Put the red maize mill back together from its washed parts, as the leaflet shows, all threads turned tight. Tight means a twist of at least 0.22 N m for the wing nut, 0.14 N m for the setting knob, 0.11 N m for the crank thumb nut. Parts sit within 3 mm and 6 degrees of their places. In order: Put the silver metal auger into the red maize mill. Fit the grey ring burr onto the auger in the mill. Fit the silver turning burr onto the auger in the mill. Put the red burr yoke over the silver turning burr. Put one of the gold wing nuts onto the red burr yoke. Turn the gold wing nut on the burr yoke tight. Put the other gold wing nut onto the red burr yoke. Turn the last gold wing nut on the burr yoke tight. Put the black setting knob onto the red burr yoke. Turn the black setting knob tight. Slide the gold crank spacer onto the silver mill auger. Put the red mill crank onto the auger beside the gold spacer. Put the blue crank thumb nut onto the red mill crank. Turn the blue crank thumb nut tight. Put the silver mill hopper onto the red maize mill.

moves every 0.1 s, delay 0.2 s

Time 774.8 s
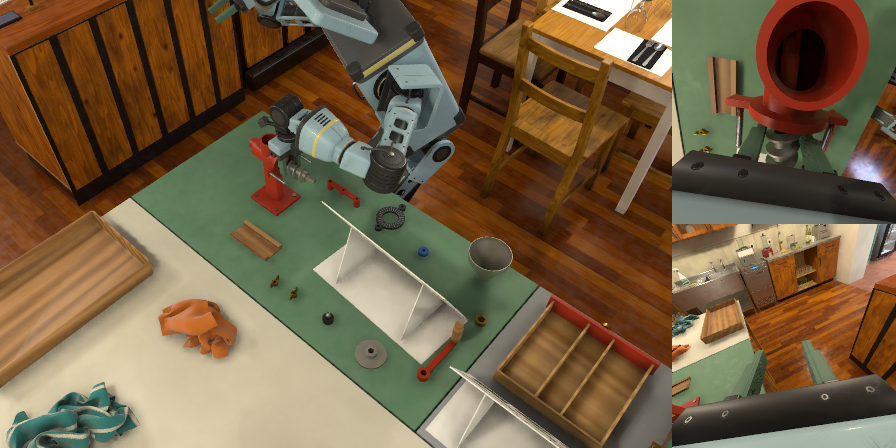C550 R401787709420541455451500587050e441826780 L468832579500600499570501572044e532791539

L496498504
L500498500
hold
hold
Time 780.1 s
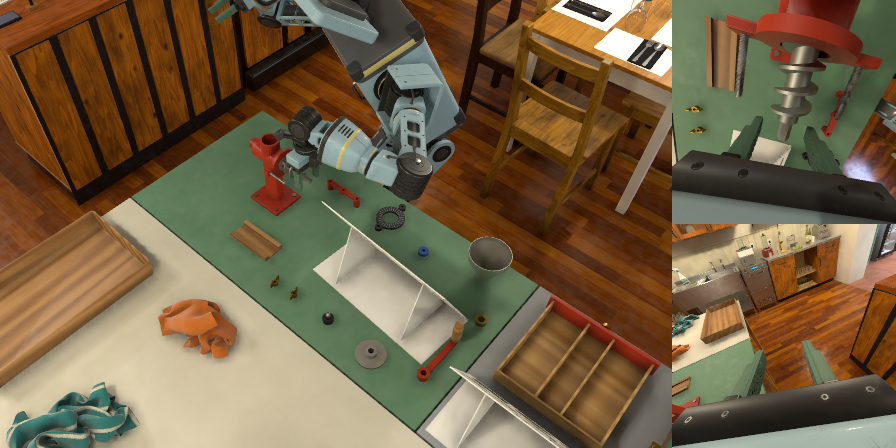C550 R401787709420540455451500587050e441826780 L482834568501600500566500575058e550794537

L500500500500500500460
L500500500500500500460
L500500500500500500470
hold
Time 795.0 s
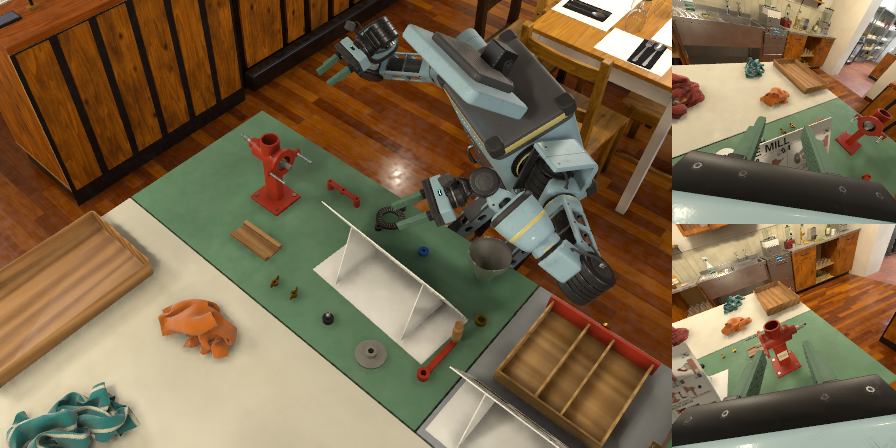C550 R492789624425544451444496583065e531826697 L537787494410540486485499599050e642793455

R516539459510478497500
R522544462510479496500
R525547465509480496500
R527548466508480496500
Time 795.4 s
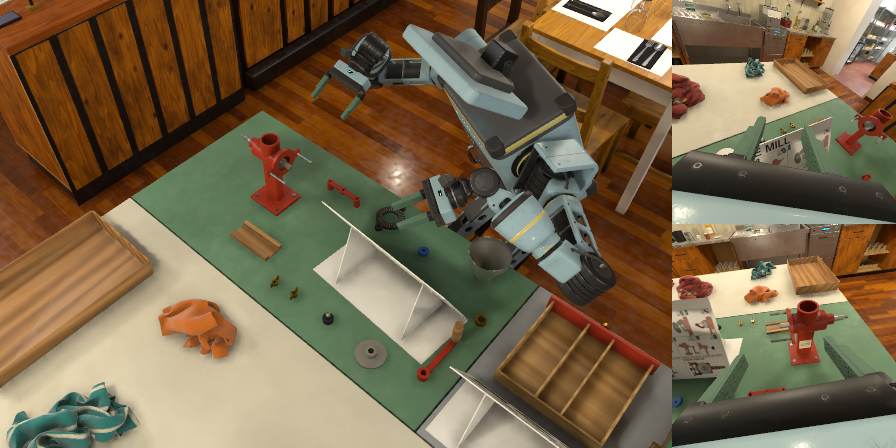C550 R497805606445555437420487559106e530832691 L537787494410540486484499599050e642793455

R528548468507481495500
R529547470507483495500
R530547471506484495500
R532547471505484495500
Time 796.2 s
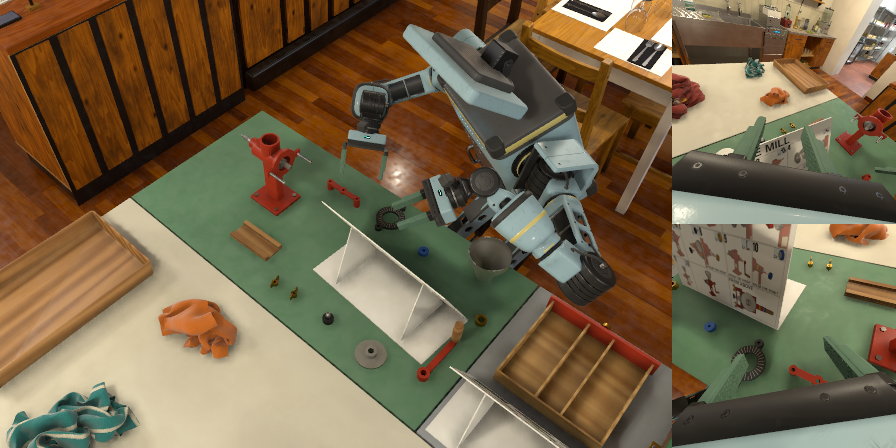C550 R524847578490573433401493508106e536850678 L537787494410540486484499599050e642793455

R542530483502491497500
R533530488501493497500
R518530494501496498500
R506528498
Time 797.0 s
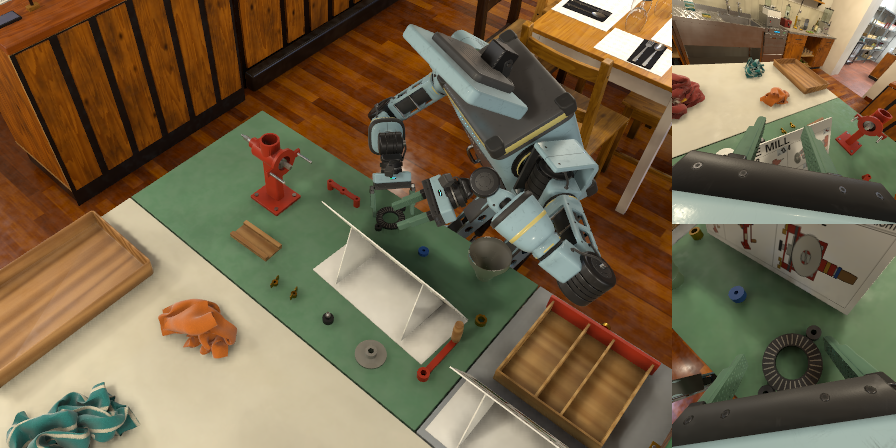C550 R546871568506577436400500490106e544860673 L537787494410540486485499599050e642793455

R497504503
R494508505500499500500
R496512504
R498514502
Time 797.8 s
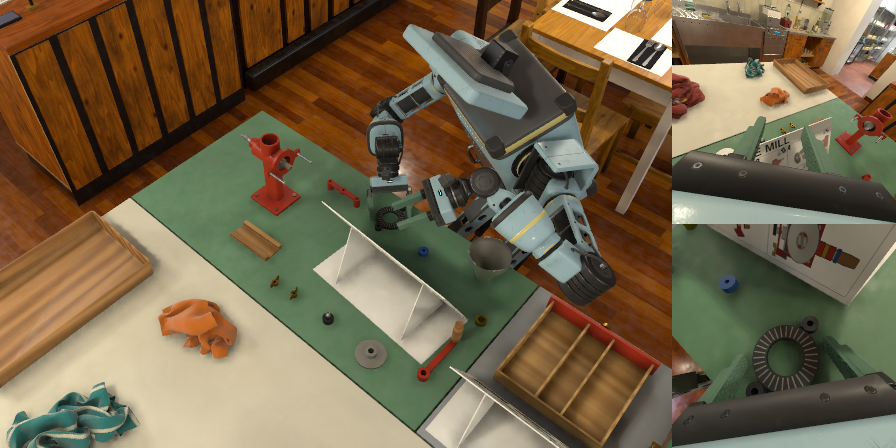C550 R544876570507576436401500489105e546861676 L538787494410540486485499599050e642793455

R500502500500500500460
R500502500500500500460
R499502499501501500460
R499502499501501500490
R499502499500500500490
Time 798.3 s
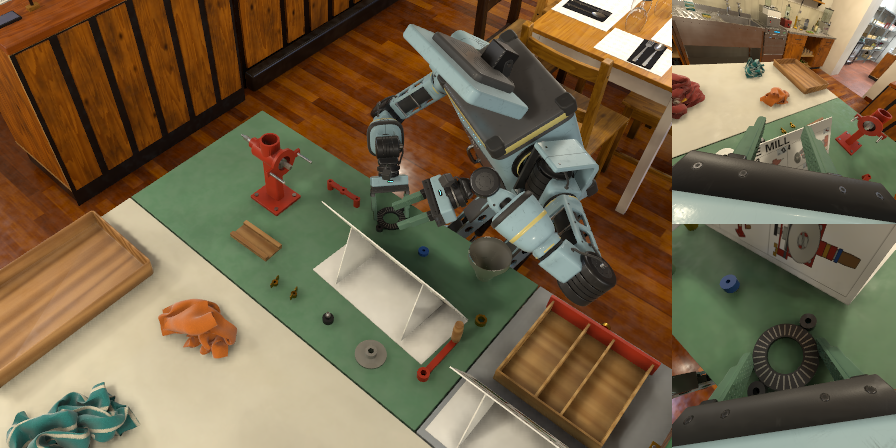C550 R544876570507576436401500489087e546861677 L538787494410540486485499599050e642793455

R499502499500500500490
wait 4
R499485500501500500500
R497468500502499501500
R489456502505496503500
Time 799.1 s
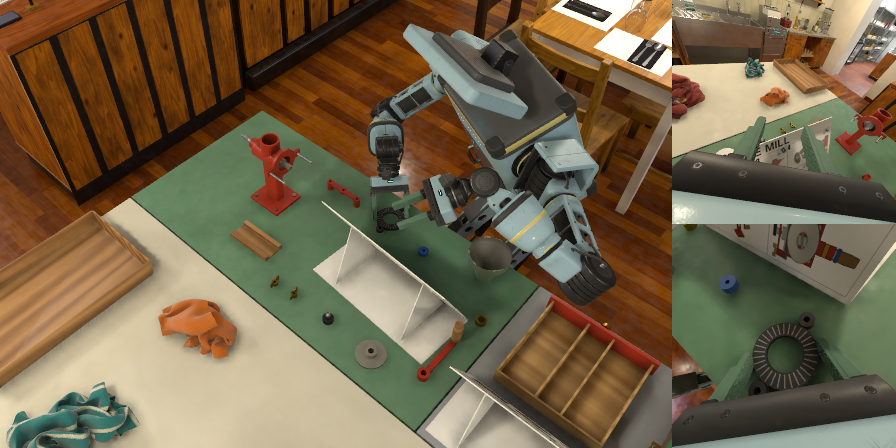C550 R544876570507577436401501490086e545861676 L538787494410540486485499599050e642793455

R479456504509493504500
R465464501512492508500
R454475496514492512500
R448482491515493517500
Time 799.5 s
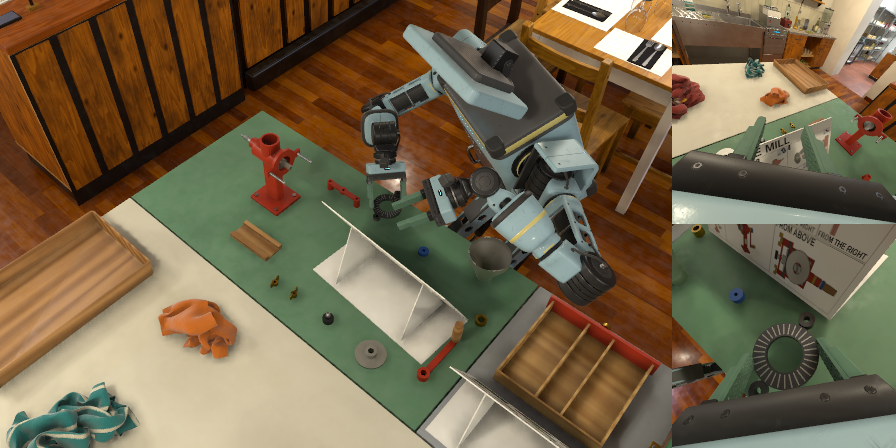C550 R537858571507583445402497482086e532848667 L538787494410540486484499599050e642793455

R445486488516494522500
R445489487518496527500
R447489488519498530500
R449488489519499531500e491460469
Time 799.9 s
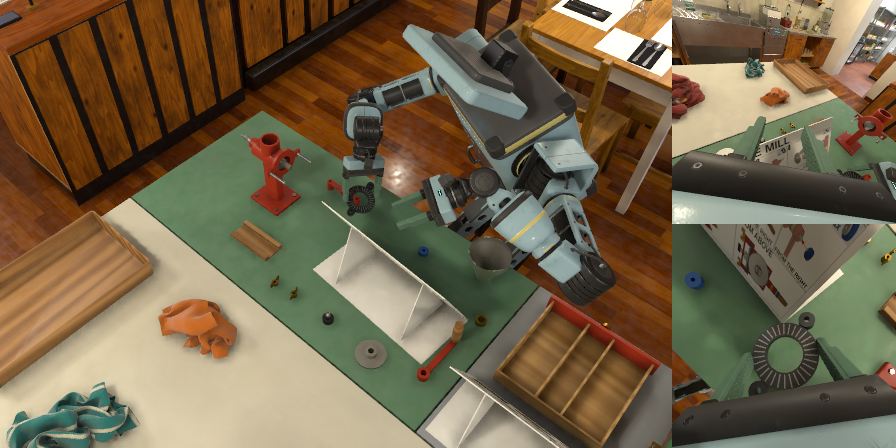C550 R514851567487593467408476469086e522830653 L537787494410540486484499599050e642793455

R451486490519500531500e493453472
R454483493519502531500e496447471
R459480496518503529500e500451473
R470475503516503526500e503457478
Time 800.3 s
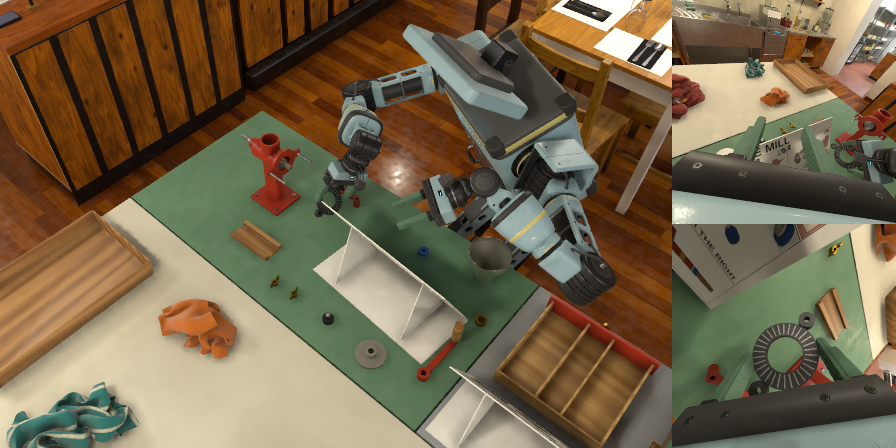C550 R492846562446584494426449456086e519810640 L537787494410540486484499599050e642792455

R482471511514503522500e504460486
R489474516511503517500e504464493
R491481517508503512500e503473498
R495489511505502507500
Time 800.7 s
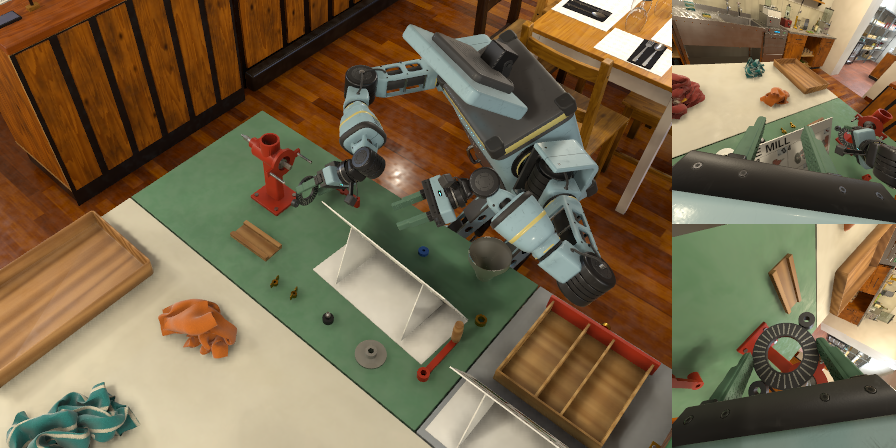C550 R480835565420558514445437445086e520792633 L537787494410540486485499599050e642793455

R499496504
hold
hold
hold
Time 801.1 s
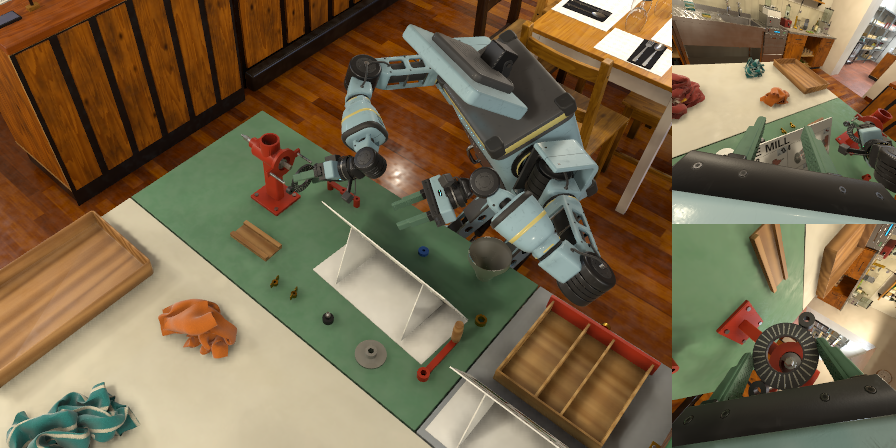C550 R478831569415550519449436443086e521788634 L537787494410540486485499599050e642793455

R499499502499500501500
R497499504498500502500e500494503
R497498505497501502500e500492505
R497497504497501502500e500494504
R497500505498500502500e499496506
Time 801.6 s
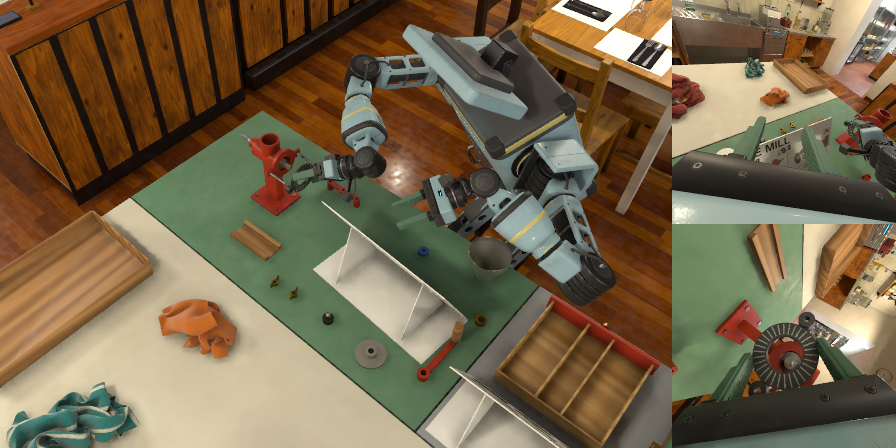C550 R477831570415549518450434444086e521786635 L537787494410540486485499599050e642792455

R497498505498500503500e499497505
R497499505e499499504
R496498503e500497502
R496499503
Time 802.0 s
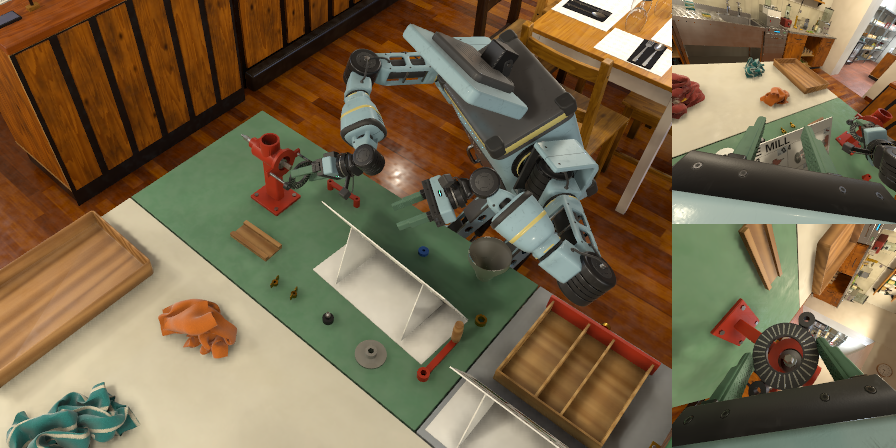C550 R476831572413547517452430447086e520786637 L537787494410541486485499599050e642793455

R496500504
R495500505
R496500504
R498499502
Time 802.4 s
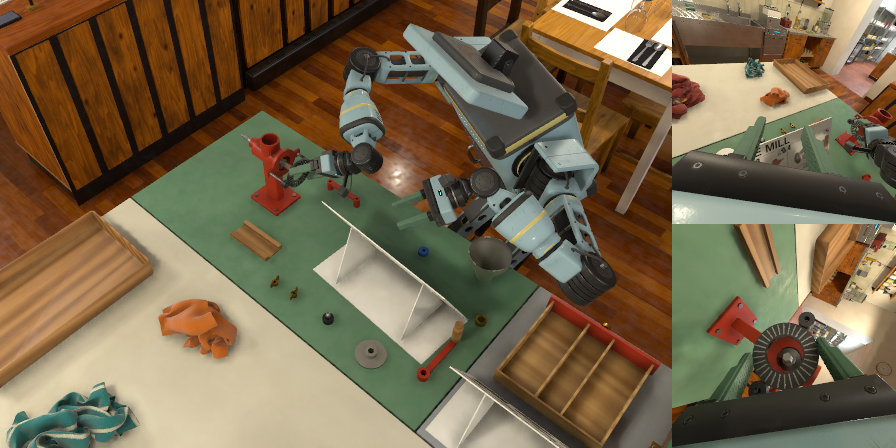C550 R474831573413547517452430447086e520785639 L538787494410540486485499599050e642793455

hold
hold
hold
hold
R493500507
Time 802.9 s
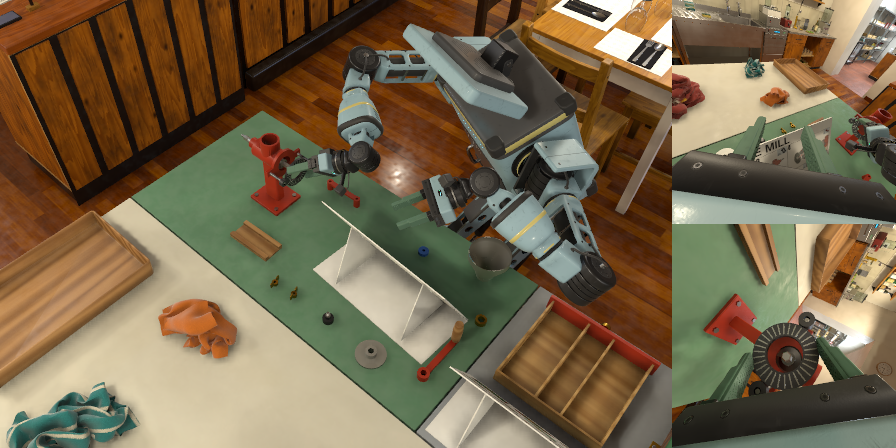C550 R473831574413547517452430447086e520785639 L537787494410540486485499599050e642793455

R485500514
R481499518
R482499517
R487499511
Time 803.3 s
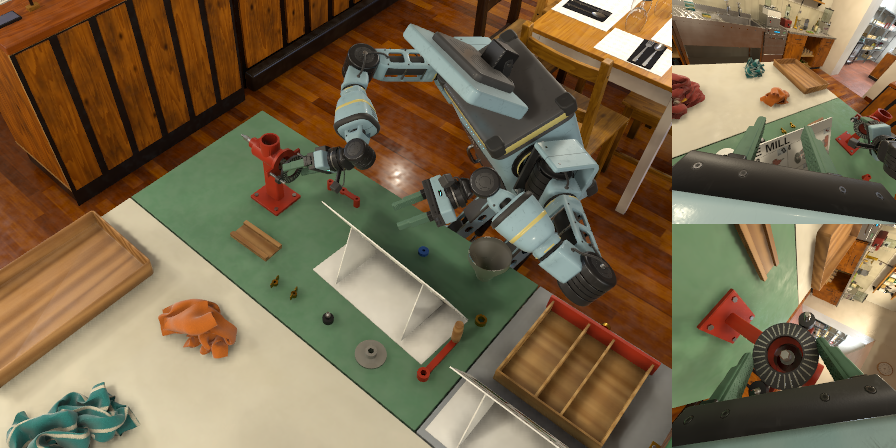C550 R468831579413547517452430447086e519785644 L537787494410540486485499599050e642793455

R493499506
hold
hold
hold
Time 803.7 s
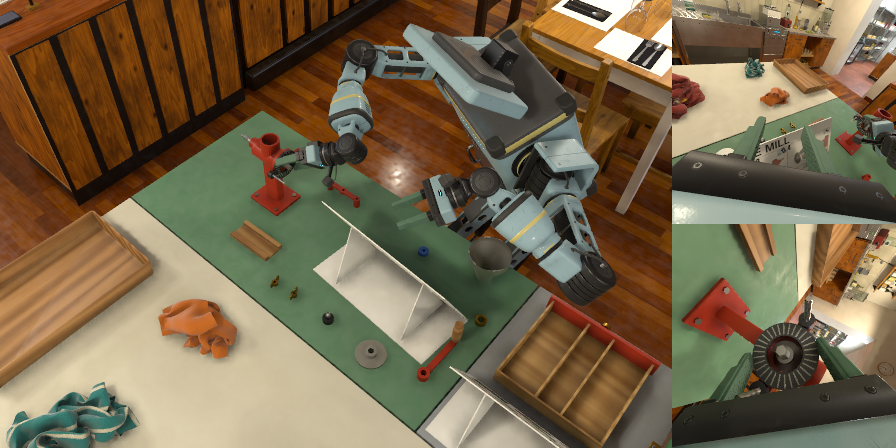C550 R465831582413547517452430447086e518785647 L538787494410540486484499599050e642793455

R500500500
hold
hold
hold
R500500501500500500514
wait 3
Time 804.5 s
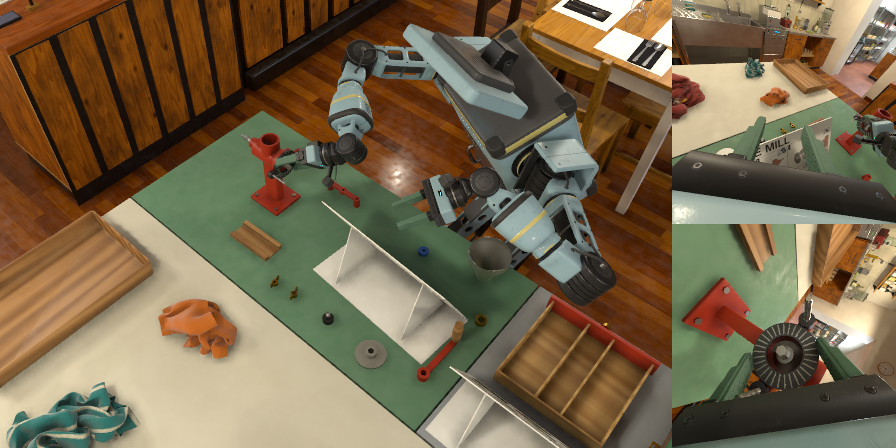C550 R465831582413547517452430447097e518785647 L537787494410540486485499599050e642793455

R501500499 L499500499
R508499494499500499500 L493500489499501499500
R518497488497501499500 L484499476498502498500
R526495491491502496500 L478500464497503496500
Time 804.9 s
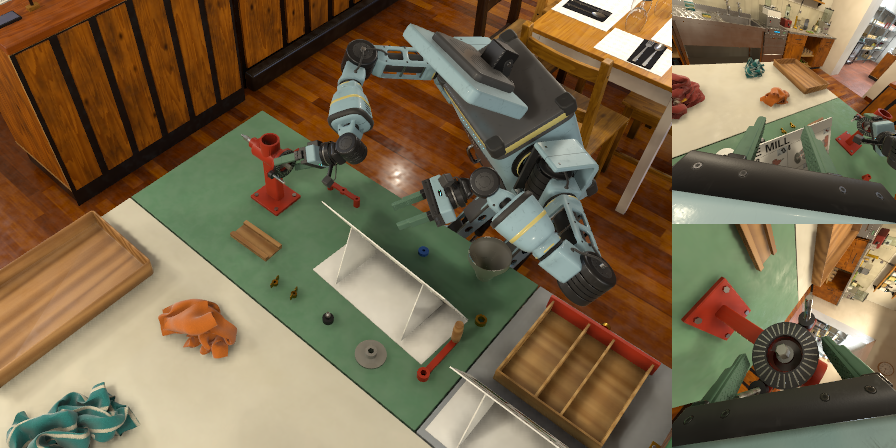C550 R465831582413547517452430447100e519785647 L537787493410541487485499599050e642793455

R529492500483503491500 L476503457497504494500
R528488512476504488500 L481510453496506493500
R525485521471506486500 L488518450495507493500
R521482524470509486500 L496525448495508493500
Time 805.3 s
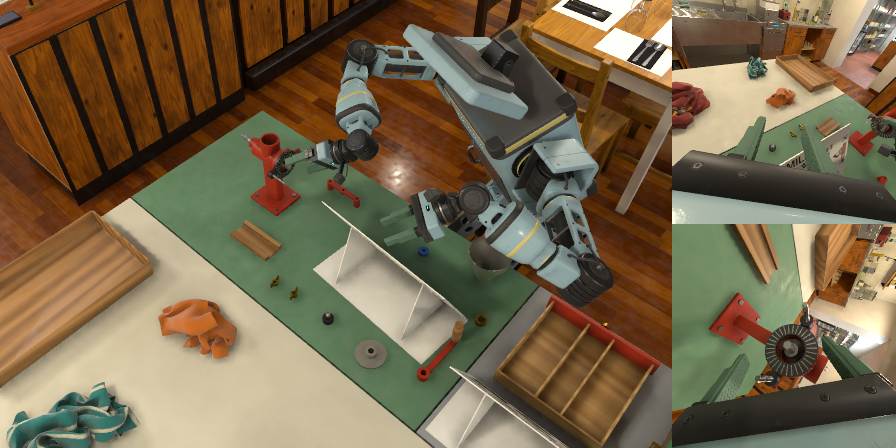C550 R477828580419557510444427462100e518784653 L528788477412547490491504599050e641794455

R516478524470511487460 L501529449495508493500
R510474525470513488460 L505533450496509493500
R506472525470514488460 L507536452497509493500
R502470525471515490468e511501540 L506538458497509494500e500503499
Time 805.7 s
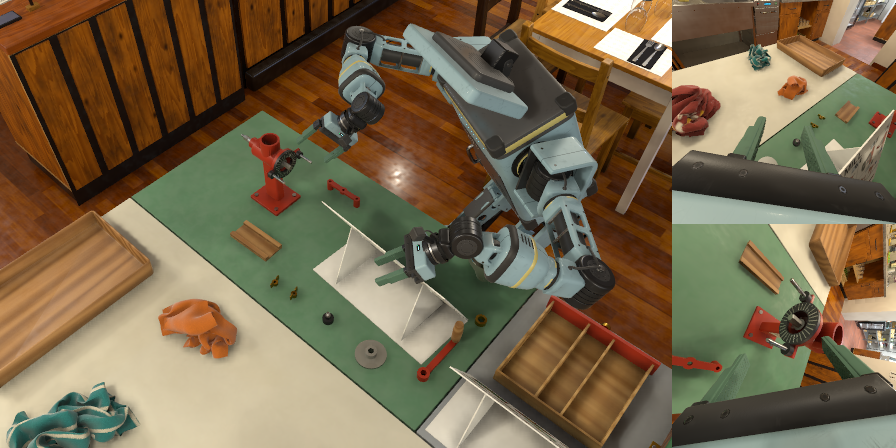C550 R485819590431572491427432505090e519786674 L526800454418557497504511599050e644797455

R499467525471517493500 L504541466498509495500
R499466527471517495500 L502543477500508496500
R500469529472516497500 L499548488501508497500
R502471533472516500500 L495549504502508498500
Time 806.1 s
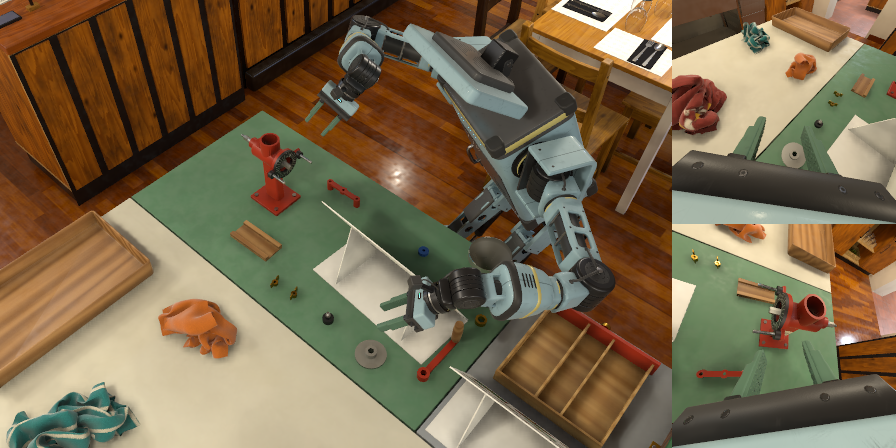C550 R486805601437573474426454549050e524788691 L529818437423564507519512597050e643800455

R504474536473515502500 L492550517504507499500
R507479538474513504500 L490550527505507500500
R509483538476511506500 L489550531505507500500
R509488534481508505500 L490549529505506501500e491514502
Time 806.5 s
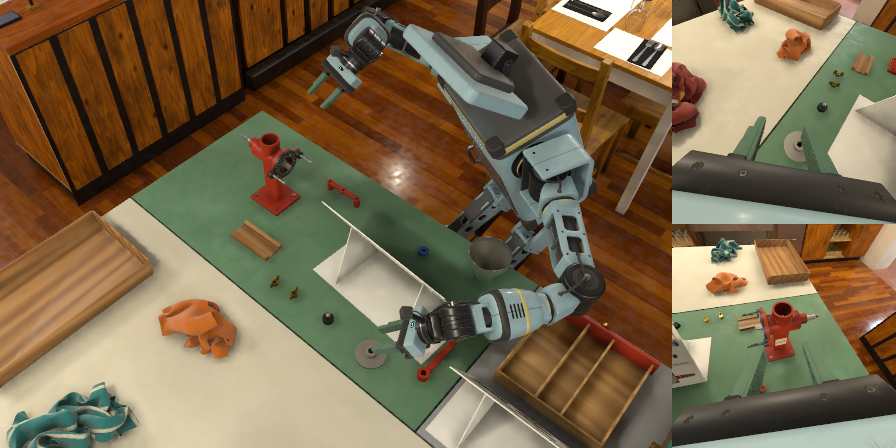C550 R487792616428558461442481579050e535792710 L527839441426565519531507595050e639806455

R508491528486505504500 L492547523505504502500
R505495516492502503500 L496541513504502501500
R501498505 L498534505
R499500500 L499520500
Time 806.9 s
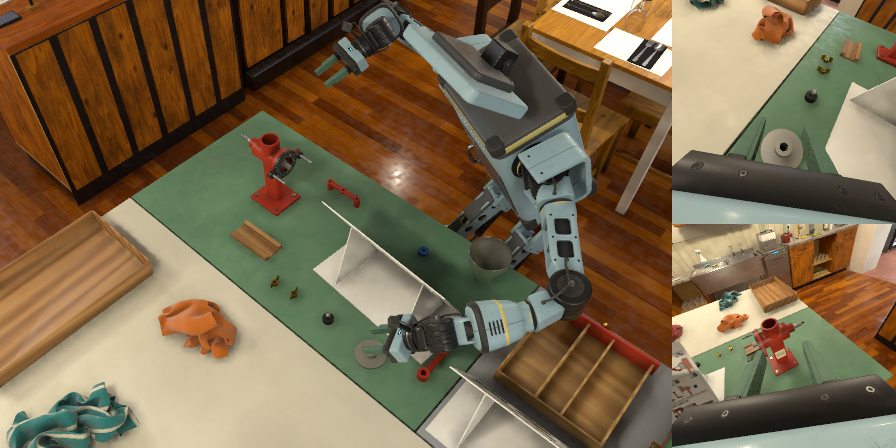C550 R491787630420541457452500588050e549795724 L523861452427562530538500592050e635813456

L500508500
hold
hold
R500500500 L505505500
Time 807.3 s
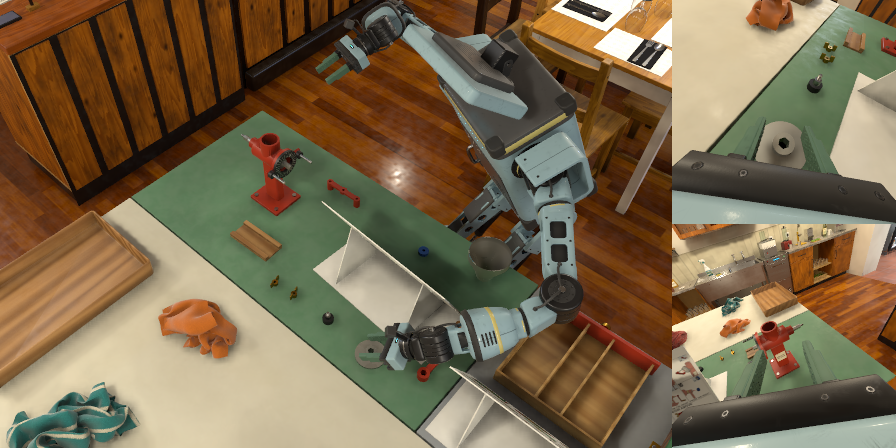C550 R491787630420541456452500588050e549795724 L523868453427561531539500592050e634815457

L509510501499500500500
L507515501
L502516500
L500512500
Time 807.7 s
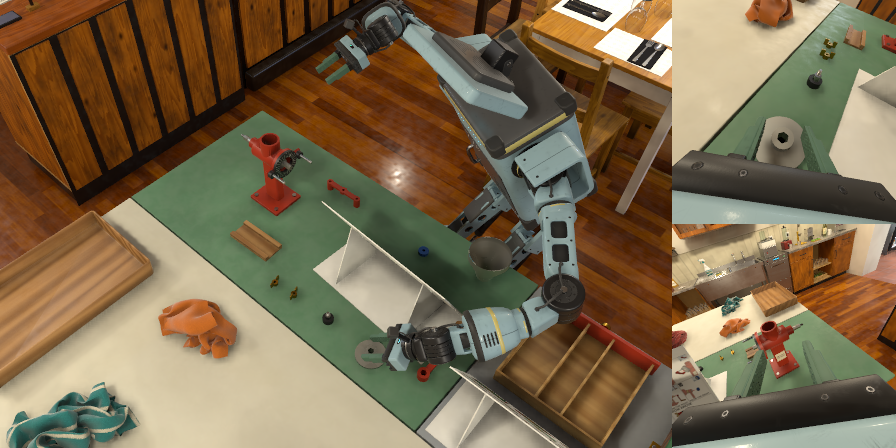C550 R491787630420541456452500588050e549795724 L525871453427562530538501592050e636816457

L500504500
hold
L501501500500500500460
L500501500500500500460
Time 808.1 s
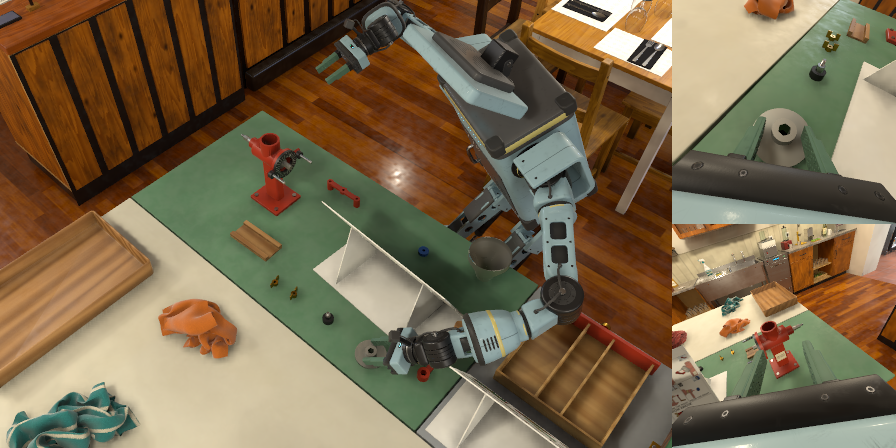C550 R491787630420541456452500588050e549795724 L525874453427562530539500592050e635817457

L500501500500500499460
L500501500500500499471
hold
hold
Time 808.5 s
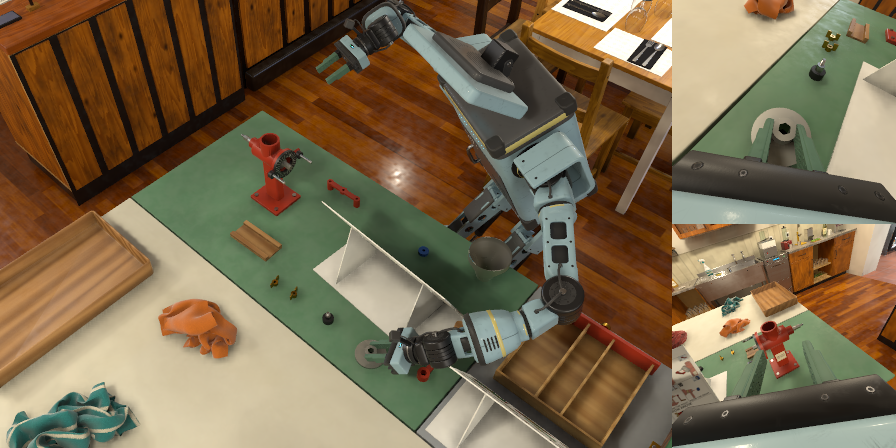C550 R491787630420541456452500588050e549795724 L525874453427562530539500592029e635817457

hold
Le501505501
Le502510502
Le503511503
Le502512503
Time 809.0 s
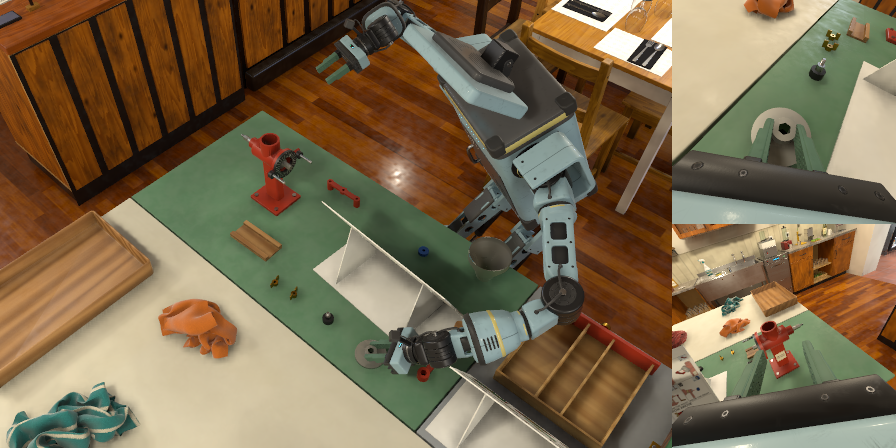C550 R491787630420541456452500588050e549795724 L525874453428562530539500592029e636819457

Le502513503
Le501512503
Le502513504
Le502515505
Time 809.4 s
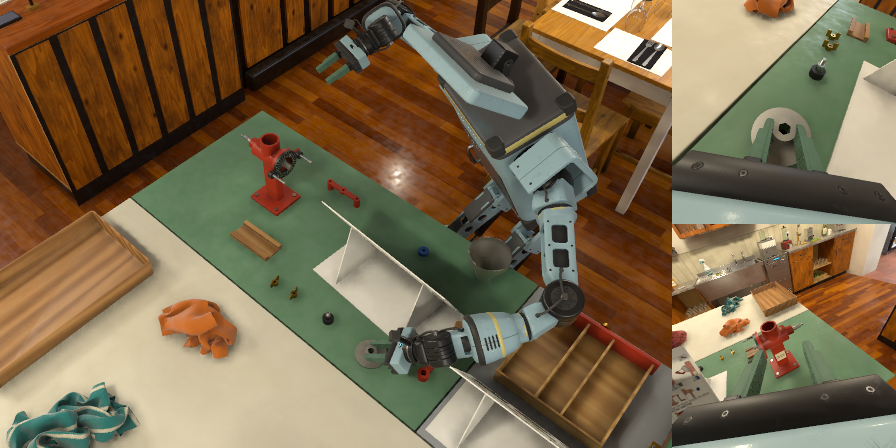C550 R491787630420541456452500588050e549795724 L525874453428562530539500592029e637824459

Le501516506
Le500515506
Le499515506
L500501500e499517507
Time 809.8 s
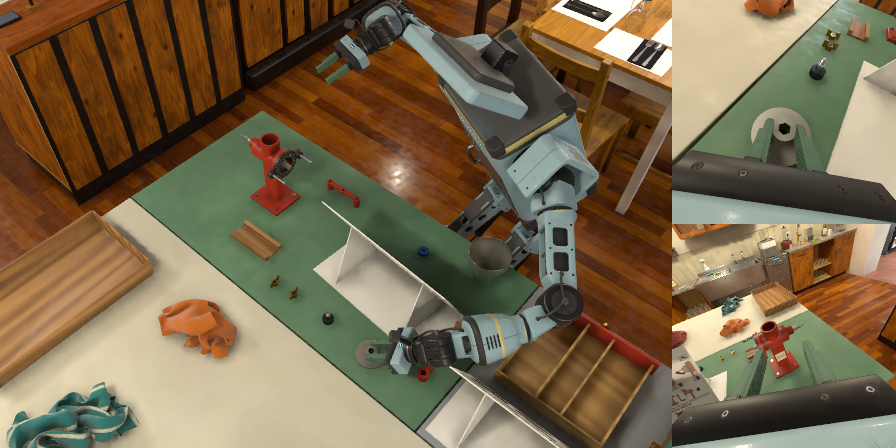C550 R491787630420541456452500588050e549795724 L525874453428562530539500592029e637830461

Le499519509
Le498519509
Le498514507
hold
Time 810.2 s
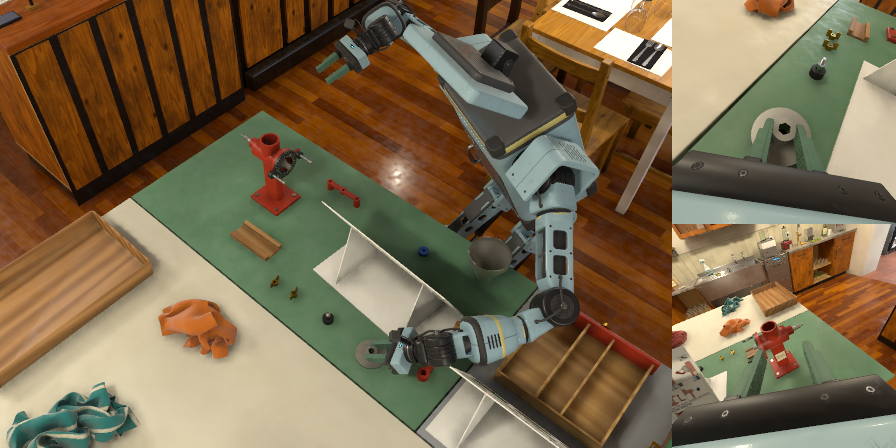C550 R491787630420541456452500588050e549795724 L526874453428562530539500592029e637837464

L499501500
hold
hold
L500484500501500501500
L499466500
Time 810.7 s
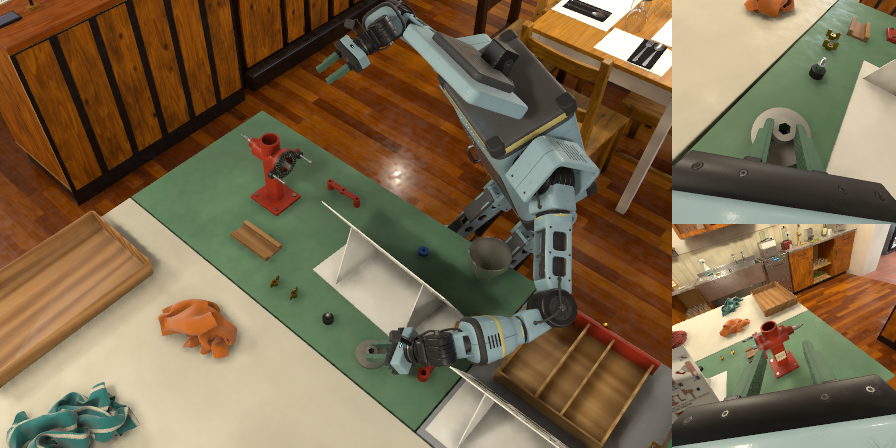C550 R491787630420541456452500588050e549795724 L526874453428562530539500592029e637839465

L498448500
L498442501499501501500
L495439503
L493440504499501501500
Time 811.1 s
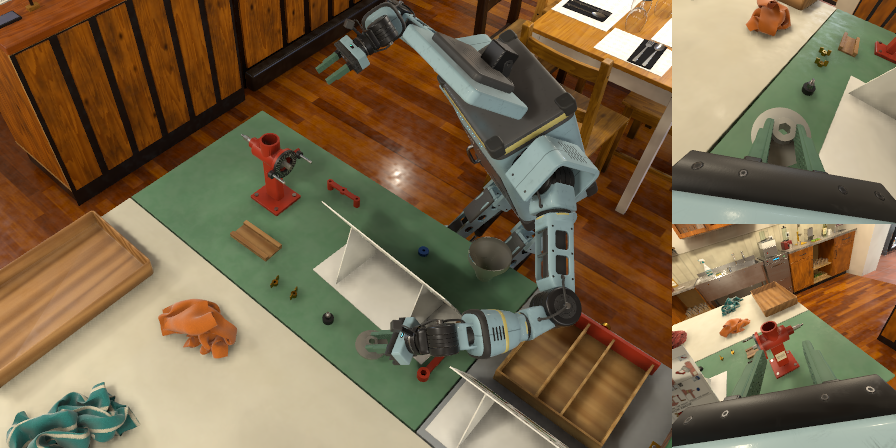C550 R491787630420541456452500588050e549795724 L525855453427562530539501592029e637832461

L491440505499501501500
L490440506499501501500
L489441506499501501500
L489441507499501501500
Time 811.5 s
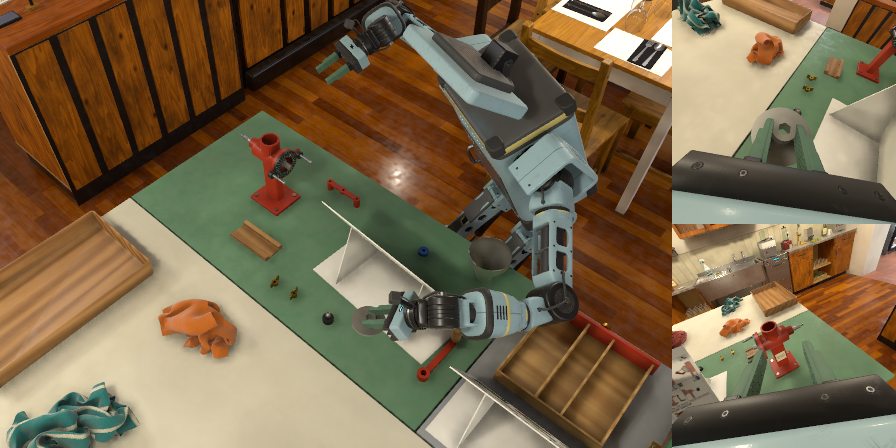C550 R491787630420541456452500588050e549795724 L521829455427562530540502592029e630823459

L488442507
L488441507
L488441506
L488441507
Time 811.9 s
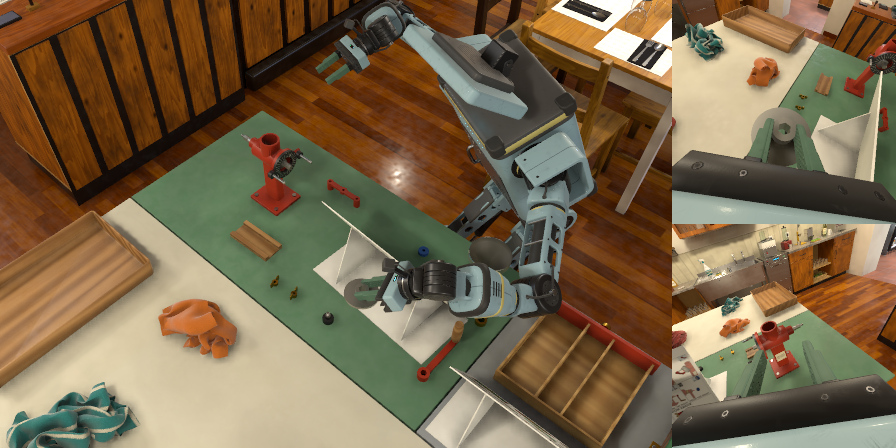C550 R491787630420541456452500588050e549795724 L516804458427562530541503591029e616813460

L488442508501499500500
L488441508502498499500
L488442511503497499500
L488444517503496498500
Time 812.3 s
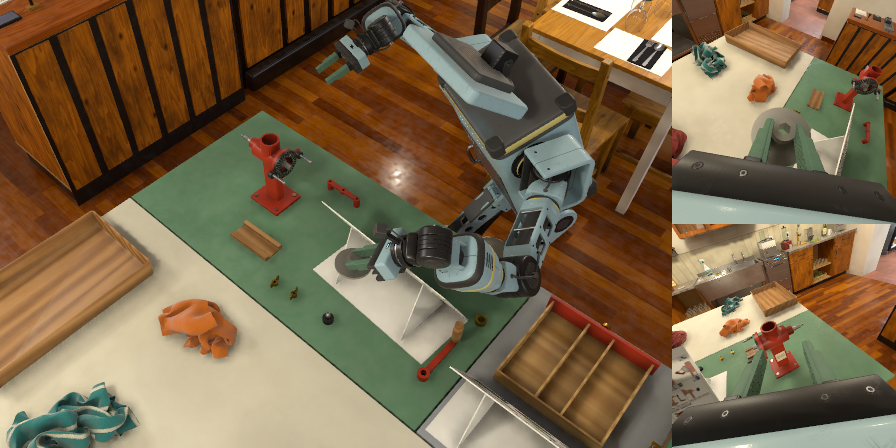C550 R491787630420541456452500588050e549795724 L510778461428562530539501592029e602797465

L487449526504495498500
L487455536506494497500
L489468545508493496500
L491481552509492496500
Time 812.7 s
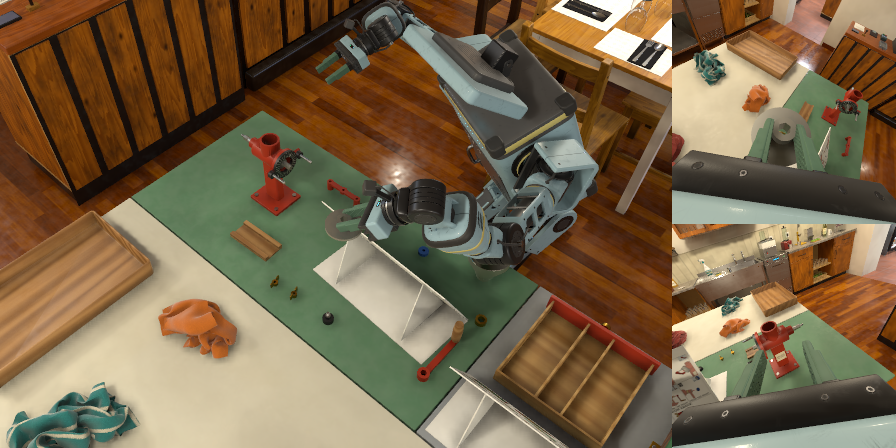C550 R491787630420541456452500588050e549795724 L504756472428563529532493594029e592778474

L493495556511490495500e486508510
L495506557512489494500
L496514555514487493500
L497518554516486492500
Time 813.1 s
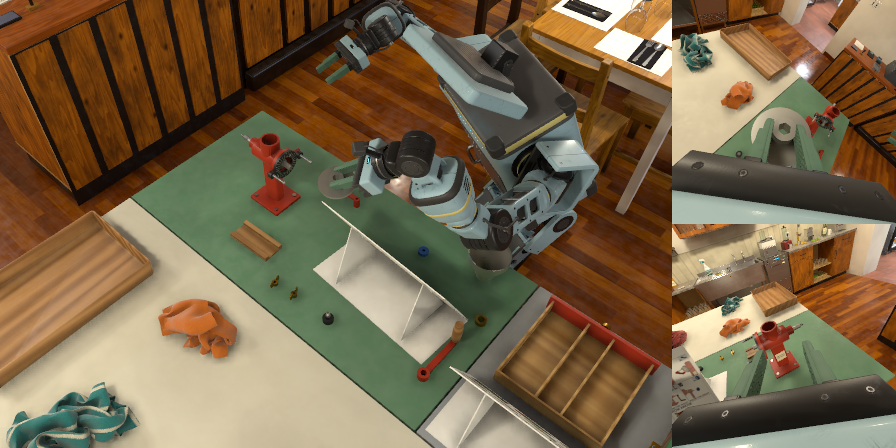C550 R491787630420541456452500588050e549795724 L501753496428564528516477596029e586779479

L497523551517485491500
L496525549518484491500
L494527546519482490500
L493529544520481489500
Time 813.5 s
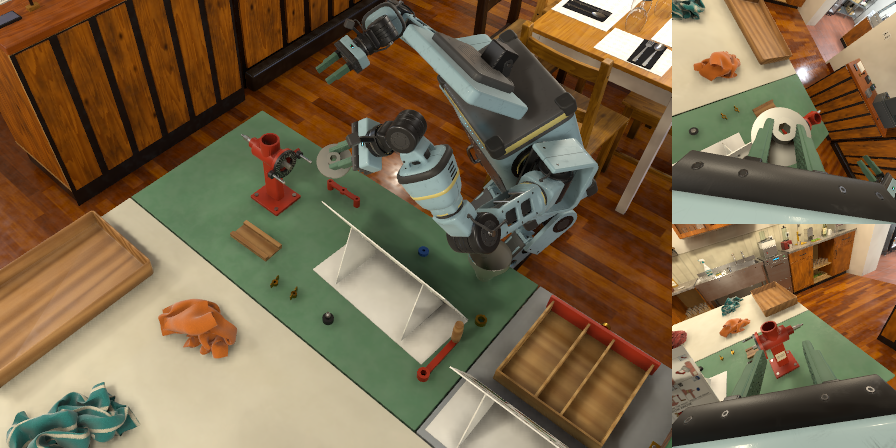C550 R491787630420541456452500588050e549795724 L499762518430566527490453588029e580787483

L492532540521480489500
L491533536521479489500e485523517
L491535533521478489500
L490536531521478488500
